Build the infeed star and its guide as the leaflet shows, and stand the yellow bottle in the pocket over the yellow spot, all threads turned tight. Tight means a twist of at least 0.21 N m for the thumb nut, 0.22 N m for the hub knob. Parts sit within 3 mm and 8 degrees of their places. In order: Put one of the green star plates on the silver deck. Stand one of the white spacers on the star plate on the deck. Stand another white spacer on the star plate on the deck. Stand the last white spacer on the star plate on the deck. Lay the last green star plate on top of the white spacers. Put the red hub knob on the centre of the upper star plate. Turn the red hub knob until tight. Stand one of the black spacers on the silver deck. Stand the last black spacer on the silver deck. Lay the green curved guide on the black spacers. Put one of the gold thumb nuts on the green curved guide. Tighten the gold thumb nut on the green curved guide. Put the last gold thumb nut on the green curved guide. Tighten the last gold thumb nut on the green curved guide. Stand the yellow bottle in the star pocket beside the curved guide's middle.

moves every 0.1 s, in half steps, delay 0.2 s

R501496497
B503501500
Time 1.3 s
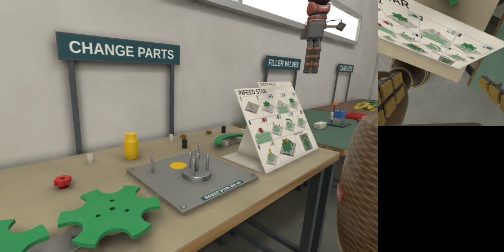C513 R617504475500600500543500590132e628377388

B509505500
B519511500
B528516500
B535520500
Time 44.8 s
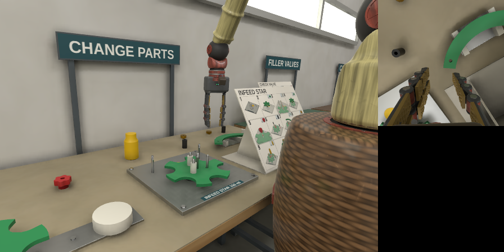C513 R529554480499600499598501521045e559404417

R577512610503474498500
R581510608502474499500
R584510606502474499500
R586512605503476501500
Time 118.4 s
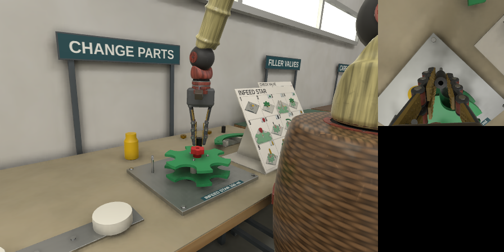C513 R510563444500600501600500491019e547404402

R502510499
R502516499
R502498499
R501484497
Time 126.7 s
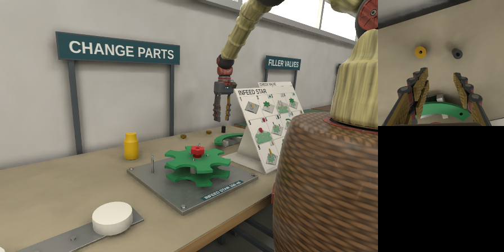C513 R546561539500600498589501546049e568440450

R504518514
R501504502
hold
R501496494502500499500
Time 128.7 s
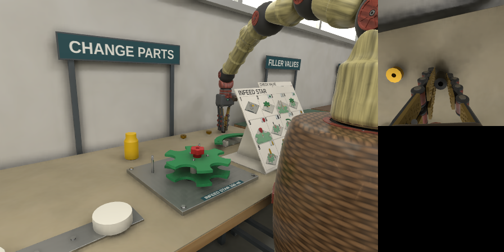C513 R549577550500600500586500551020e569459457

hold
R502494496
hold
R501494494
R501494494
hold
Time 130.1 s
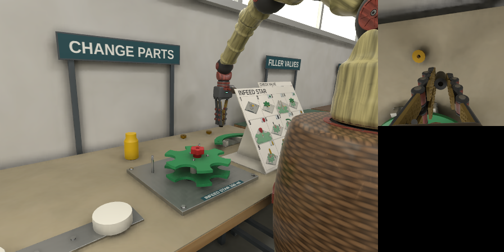C513 R543565537499600501582500558019e567442450

R439484390498480501500
R440486387498478501500
R440484387498476501500
R440484387498476501500
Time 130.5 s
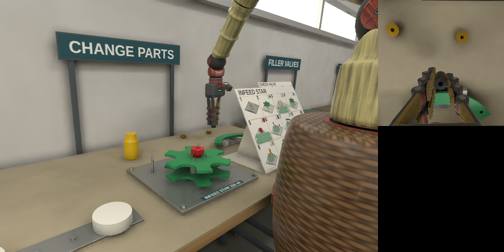C513 R530562515500600501572499569019e560427439

R440484387498478501500
R441484389497478499500
R441484389497476499500
R439486390498476501500
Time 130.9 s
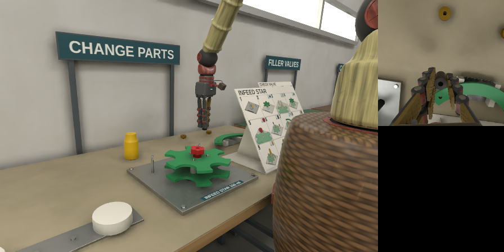C513 R517559492500600501560499580019e554416426

R440486387498476501500
R441484389498476501500
R439484390500476500500
R437484391500476500500
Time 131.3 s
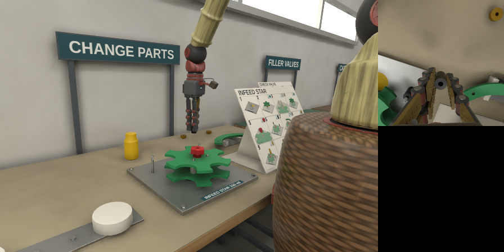C513 R505557469500600501545499589019e547409414

R438486388498478501500
R441486389498478501500
R441486389498478501500
R439486390498480501500
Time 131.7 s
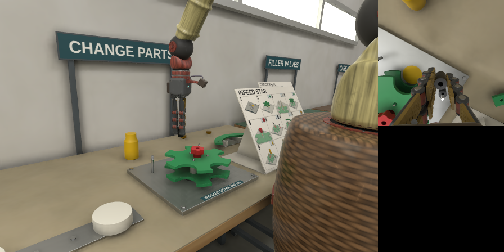C513 R493555449500600501532499595019e541404401

R440490391498482501500
R443498399498484501500
R451506413498486501500
R468520440498490501500
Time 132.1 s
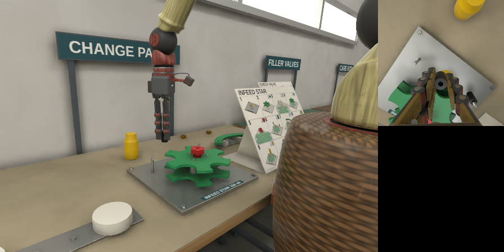C513 R479553424500600501516499599019e536401389

R483528468498494501500
R495522491
R500506500498498501500
hold
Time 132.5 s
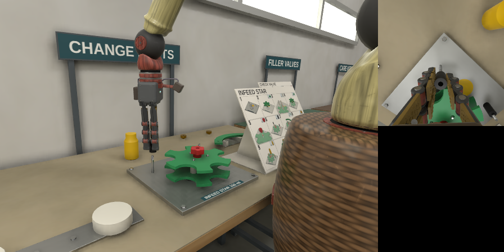C513 R473557412500600501510499599019e530403383

hold
hold
hold
R502498503
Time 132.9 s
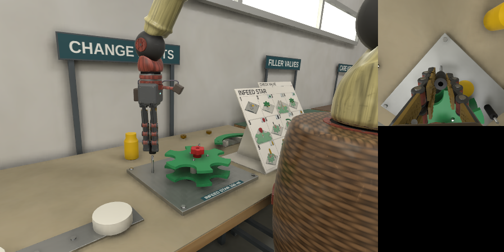C513 R473558413500600500509500600019e530404383

R503500505
hold
hold
hold
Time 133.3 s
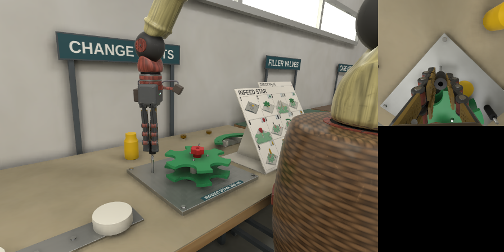C513 R473558413500600500509500600019e529404384

hold
R502498499
R502502499
R502504499
R502506499499502503500
R502506499
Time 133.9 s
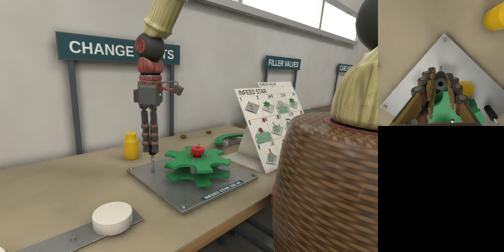C513 R473559413500600501509499600019e529405384

R503506501
R503506501
R503506501
R503506501
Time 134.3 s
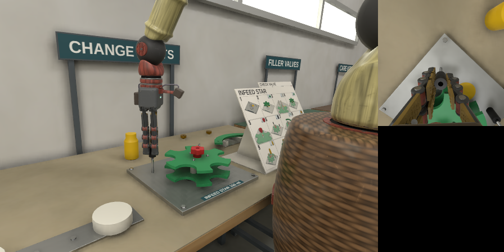C513 R473561413499600500510500599019e529406384

R503506501
R503504501
hold
R502498499
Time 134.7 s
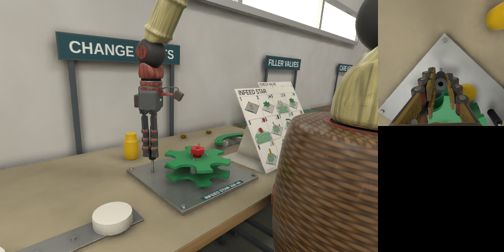C513 R473563413499600500510500599019e528407385

hold
R503498498
R504498500
R506498501
R505498504
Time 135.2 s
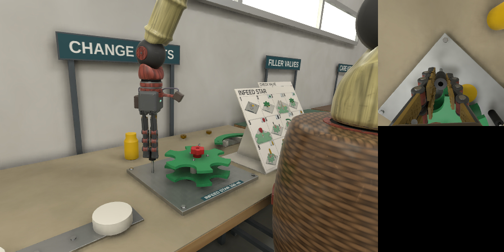C513 R473563413499600500510500599019e527407385

R502498503
R499498503
R498498501
R499496498
